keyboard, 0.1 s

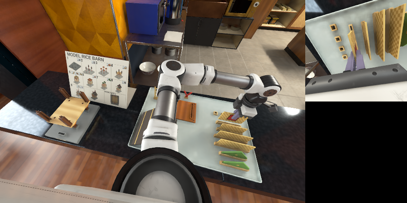R 429 541 323, 1 100 1, -26 1 -97, 4. Base. Head 8 52. Camera 650, 0 79 61, 100 0 0

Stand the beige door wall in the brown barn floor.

> a18 r14 x4
